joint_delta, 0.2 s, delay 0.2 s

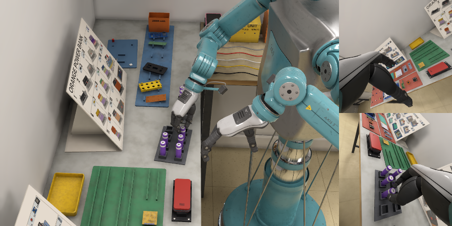R joints 45 17 -65 108 22 -77 38, 427 22 892, 0 0 -100, 83 56 0, 10, tips 15 29 124, 15 65 125, 6 43 74. L joints 11 83 27 124 82 -89 31, 393 409 1179, 0 0 -100, -100 0 0, 96, tips 15 12 123, 21 -106 124, 4 -106 125. Torso joints 350. Base. Camera 664 1145 1997, -12 -73 -67, -99 16 1

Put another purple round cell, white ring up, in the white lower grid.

R501500501501501498500496t500501500i500496500m500500500 B500500500
